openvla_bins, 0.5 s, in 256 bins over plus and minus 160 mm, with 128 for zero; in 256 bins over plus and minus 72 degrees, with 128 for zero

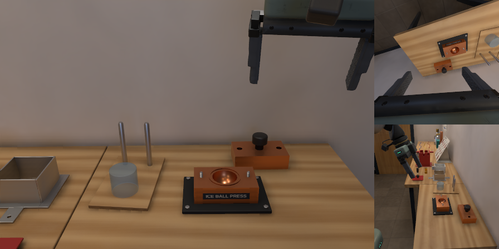R 149 -64 422, 9 66 74, -97 -9 20, 110. Base. Camera 409, -2 -91 -40

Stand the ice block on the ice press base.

128 128 128 137 197 205 255 128 128 128
